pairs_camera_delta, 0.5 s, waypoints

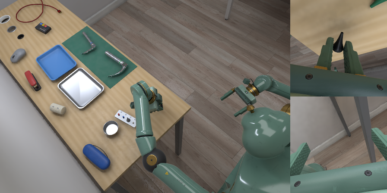R 442 51 1212, -79 59 17, -36 -68 64, 110. L 75 47 1152, 45 33 83, -8 -91 41, 19. Camera 1874, -11 -50 -86

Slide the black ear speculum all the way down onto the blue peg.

R: position x=+0 y=+0 z=+0 | L: position x=-58 y=+5 z=-10 rotation rx=+12.3 ry=-20.2 rz=+25.2 grip=-5
